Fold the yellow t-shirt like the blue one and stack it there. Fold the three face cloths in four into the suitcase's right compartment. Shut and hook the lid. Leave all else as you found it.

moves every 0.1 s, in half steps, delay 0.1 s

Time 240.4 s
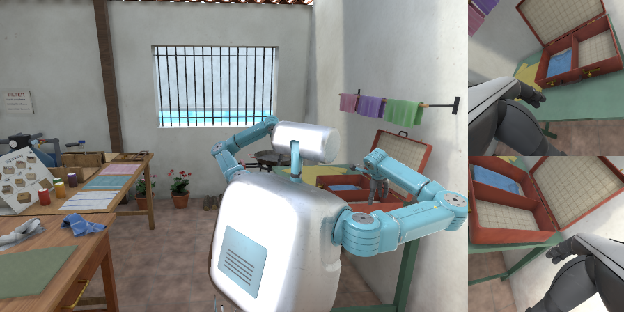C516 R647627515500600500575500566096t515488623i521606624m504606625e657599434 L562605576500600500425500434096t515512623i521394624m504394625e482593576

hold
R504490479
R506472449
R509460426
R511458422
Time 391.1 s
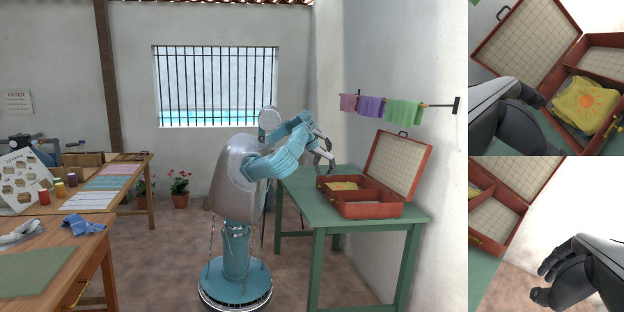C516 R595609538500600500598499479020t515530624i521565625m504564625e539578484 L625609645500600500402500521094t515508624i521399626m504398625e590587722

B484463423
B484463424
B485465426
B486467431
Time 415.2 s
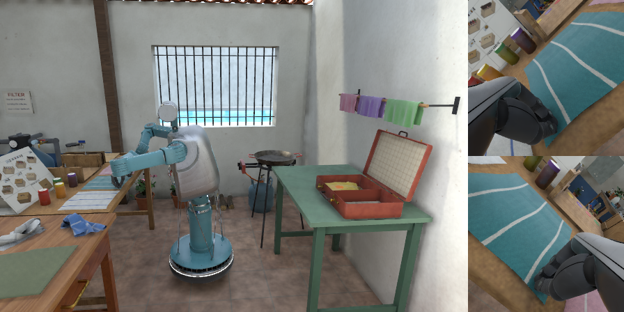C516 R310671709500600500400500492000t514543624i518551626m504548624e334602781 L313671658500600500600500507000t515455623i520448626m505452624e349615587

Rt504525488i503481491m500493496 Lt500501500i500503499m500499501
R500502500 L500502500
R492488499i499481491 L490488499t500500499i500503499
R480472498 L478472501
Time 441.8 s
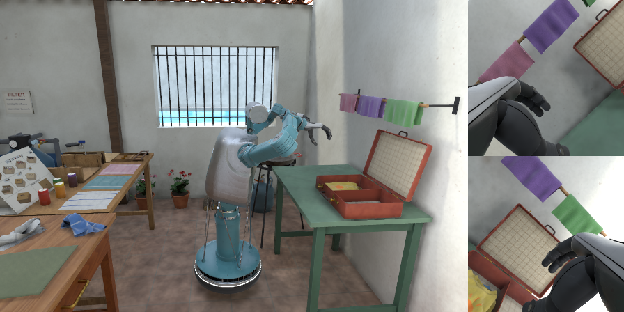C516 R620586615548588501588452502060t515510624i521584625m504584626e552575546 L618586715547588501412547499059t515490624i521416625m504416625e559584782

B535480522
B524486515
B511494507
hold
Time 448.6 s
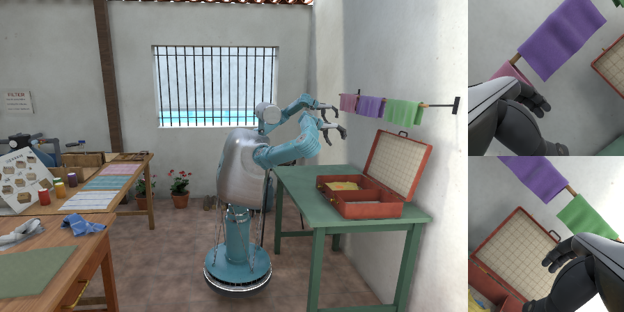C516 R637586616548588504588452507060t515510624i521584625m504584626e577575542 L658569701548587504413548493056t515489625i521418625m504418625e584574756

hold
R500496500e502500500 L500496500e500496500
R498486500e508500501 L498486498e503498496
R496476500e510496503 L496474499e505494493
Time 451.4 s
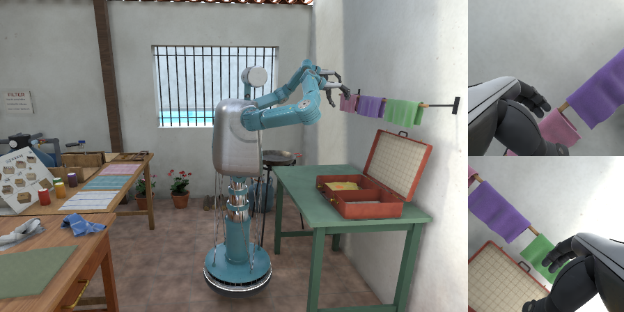C516 R636533616548588504587452507060t515510624i521584625m504584626e577539549 L657516701549587504413549493056t515489625i521418625m504418625e579534742

R500462500500500500500e503474510 L502464500e500468486
R502468500e503478508 L502468500e501472488
R502474500e501480506 L502474500e499478494
R502482500e503490508 L502484500500500502500e499488494
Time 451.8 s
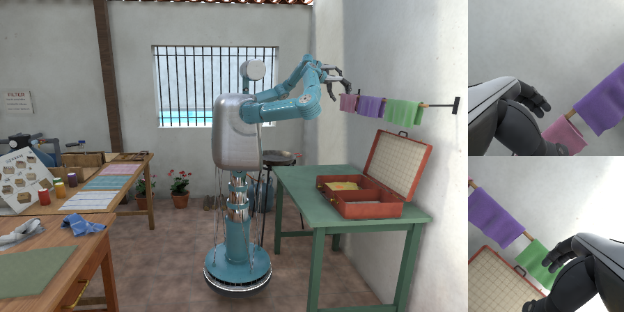C516 R637525616548588504587452507060t515510624i521584625m504584626e578534551 L658508701549587504413549493056t515489625i521418625m504418625e579528739

Re509504507 Le504502487
hold
R502500500500500502500
hold
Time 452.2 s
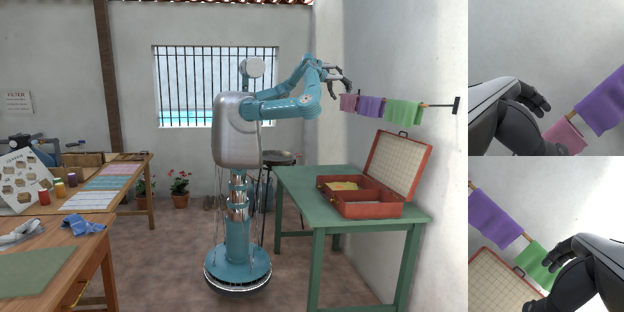C516 R637524616548588504587452507060t515510624i521584625m504584626e579534552 L658507701548588504413548493056t515489625i521418625m504418625e579527738

hold
hold
B505505500
B516515500
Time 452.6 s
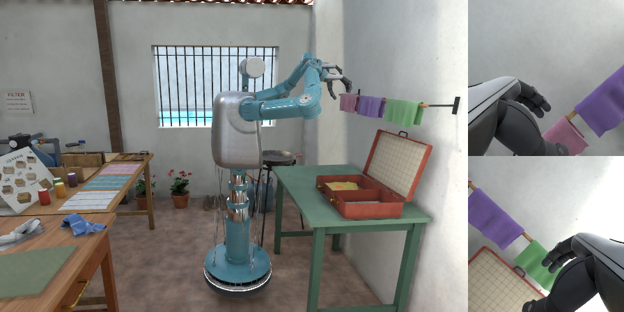C516 R637524616547588504588452507060t515510624i521584625m504584626e579533552 L658507701548588504413548493056t515489625i521418625m504418625e579527737

B527524500
B533530501
L507504507 B533530501
B527524500
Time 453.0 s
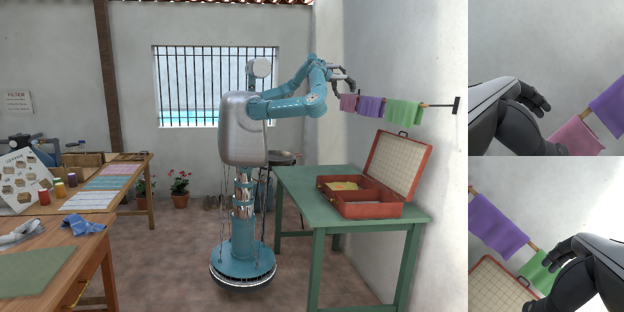C516 R648524629547588504588453508060t515510624i521584625m504584626e588533562 L669507714548588504413548492056t515489625i521418625m504418625e588527748

B516513500
hold
hold
R496498497
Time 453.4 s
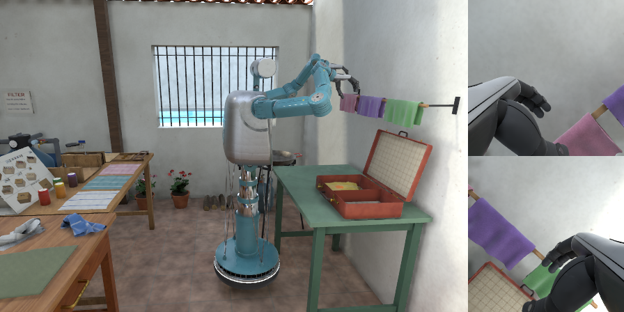C516 R654524634547588504588453508060t515510624i521584625m504584626e596533570 L675507719548588504413548493056t515489625i521418625m504418625e596527755

hold
hold
hold
hold
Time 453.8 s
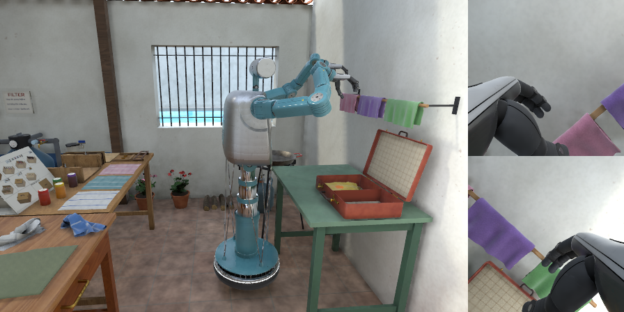C516 R653524634547588504588453508060t515510624i521584625m504584626e595533569 L674507719548588504413548493056t515489625i521418625m504418625e595527755

hold
hold
hold
B500499500
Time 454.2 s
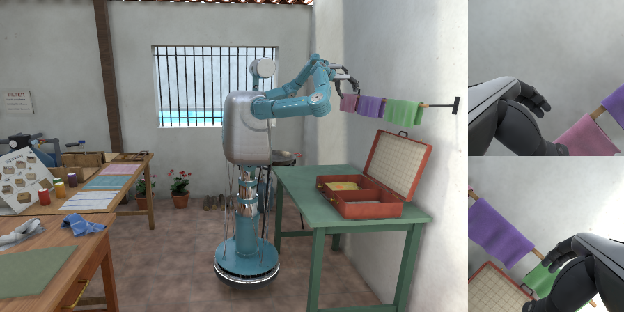C516 R653524634547588504588452508060t515510624i521584625m504584626e595533570 L674507719548588504413548493056t515489625i521418625m504418625e595527755

B504491499
B510478499
B515466498
B516462498
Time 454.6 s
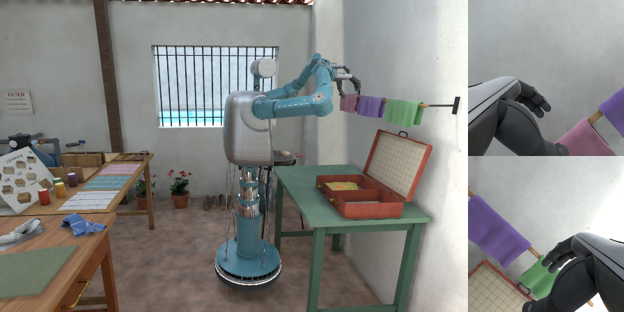C516 R656523629548588504588452508060t515510624i521584625m504584626e597533565 L677506714548587504413548493056t515489625i521418625m504418625e598527751

B514468498
B508482499
hold
hold
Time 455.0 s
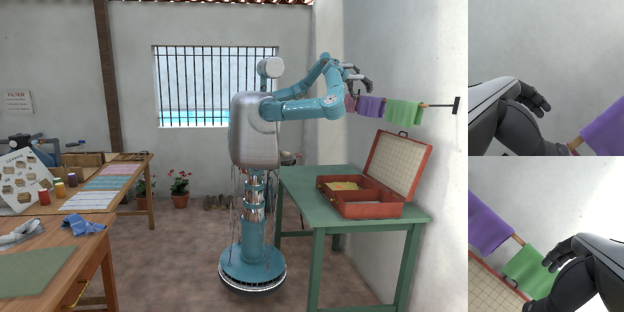C516 R663524614547588504588453507060t515510624i521584625m504584626e604533552 L684507699548588504413548493056t515489625i521418625m504418625e605527737

hold
hold
hold
hold
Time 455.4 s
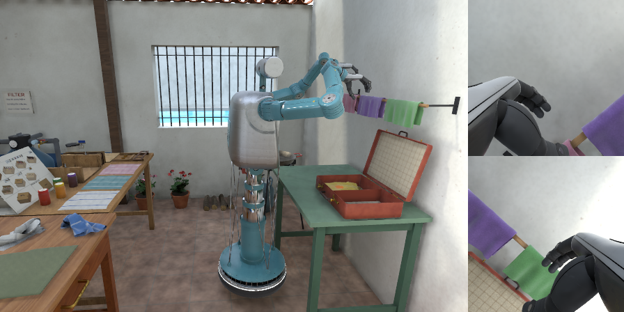C516 R662524616547588504588452507060t515510624i521584625m504584626e603533553 L683507701548588504413548493056t515489625i521418625m504418625e605527738

hold
hold
hold
R518498532498500502500t500501500i500499500m500499500 L512508499498500502500t500501500i500499500m500499500
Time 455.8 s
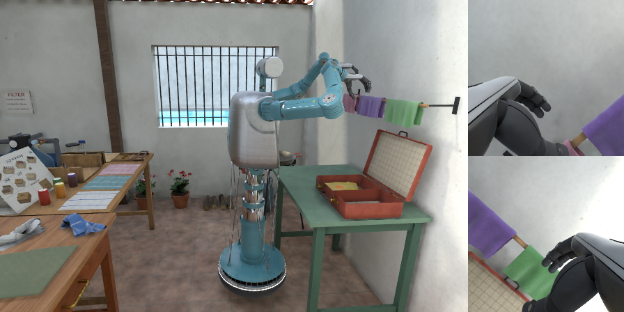C516 R662524616547588504588452507060t515510624i521584625m504584626e603533553 L683507701548588504413548493056t515489625i521418625m504418625e605527738

R535494568499500504500 L524514499499500504500
R545492585497500504500 L530518500497500506500i500499500
R544492583497500504500 L530518498497500506500
R542492579499500504500 L528516495499500504500
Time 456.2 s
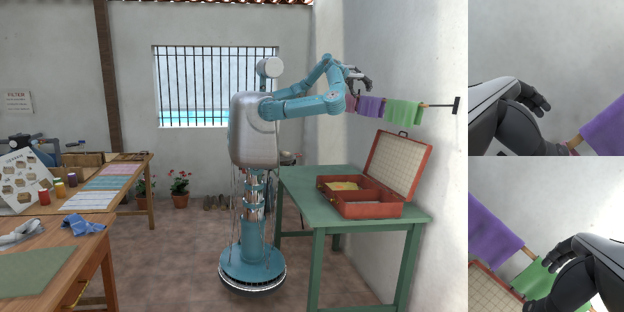C516 R669523629544590502589456508058t515510624i521583625m504583626e610530563 L688510701545589502411545492057t515489625i521417625m504417625e605527735

R540494580498500502500 L526516495499500504500
R541500574498500502500 L528516499497500504500
R542510565498500502500 L528518497
R542514559498502502500e505488560 L528518495498502502500
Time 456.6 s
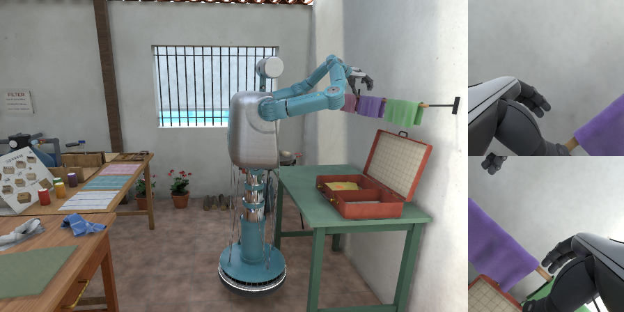C516 R678522645541591501591459508058t515510624i521583625m504583626e615526581 L694513700541591501409541492057t515490625i521417625m504417625e606526731

R542514559498502502500 L527520493499502504500
R540512560498500502500 L526518495499502504500
R537512556498500502500 L524516495498500502500
R524508535 L516510496498500502500
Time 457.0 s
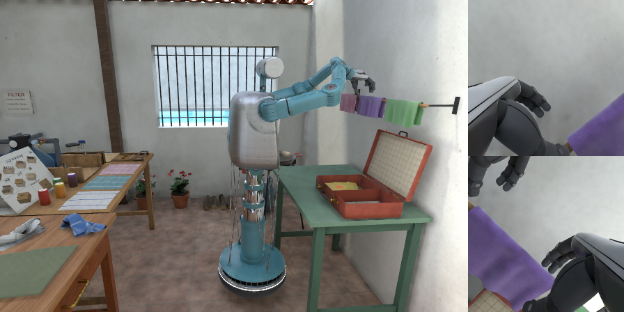C516 R687525657539592499592462508058t515510624i521583625m504583626e617524595 L699517698539592499408539493057t515490625i521417625m504417625e607525727

L506504497
hold
hold
R532492478504498501500 L501508496502498500500
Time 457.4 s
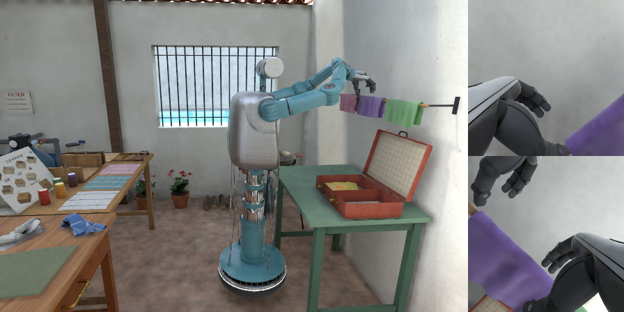C516 R689526660539592499592462508058t515510624i521583625m504583626e616524601 L700518698538592499408538492057t515490625i521417625m504417625e607525724

R561484456 L501514488504498500500
R576480442506498501500 L502518482506498501500
R570480447506498501500 L502516484506498501500
R544488466504498501500 L499510490
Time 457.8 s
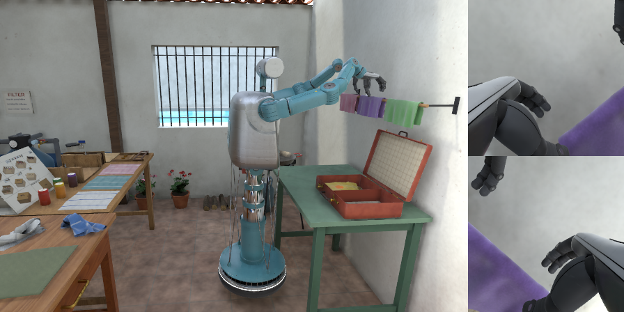C516 R701523651537593502592463508058t515510624i521583625m504583626e616523601 L701521696538593502408538492057t515490625i521417625m504417625e607526723

hold
hold
hold
hold
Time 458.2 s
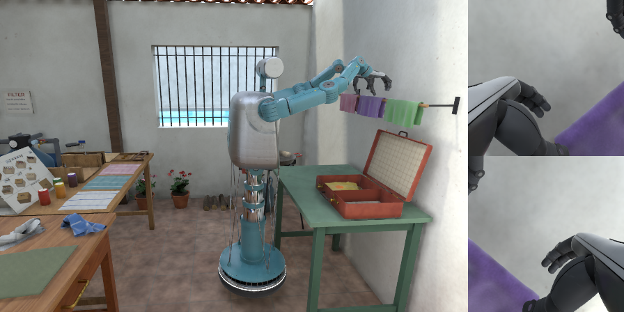C516 R704522648537593504593463508058t515510624i521583625m504583626e616521602 L700522695538593503408538492057t515490625i521417625m504417625e607527723

hold
R504512500 L504512501500498500500
R506526499500500498500 L508526501
R508532501 L510534501
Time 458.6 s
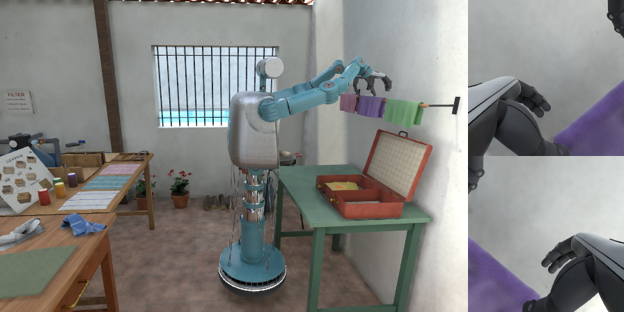C516 R705523648537593504592463508058t515510624i521583625m504583626e616522602 L701523695538593503408538491057t515490625i521417625m504417625e607527723

R510532501 L508532501
R508530501 L506530501500500502500
R506530501 L506530501
R504518500 L504520500
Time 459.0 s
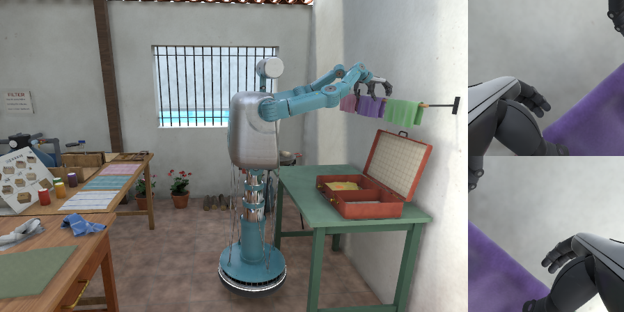C516 R707530648538593504592462508058t515510624i521583625m504583626e617526600 L703530695537593504408537491057t515490625i521417625m504417625e608532724

L502508500
R500500500
hold
hold
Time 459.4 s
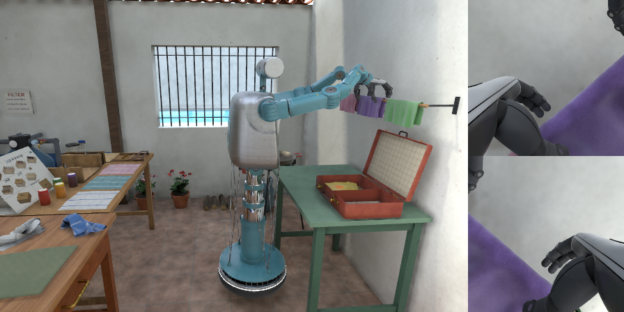C516 R707532648538593504592462508058t515510624i521583625m504583626e618528600 L703532695537593504408537491057t515490625i521417625m504417625e608533724

hold
Rt500505500i500495500m500495500 Lt500495500i500505500m500505500
hold
Rt500505500i500495500m500494500 Li500505500m500505500
Rt500504500i500495500m500494500 Lt500496500i500505500m500505500
Rt500504500i500495500m500494500 Lt500496500i500505500m500505500
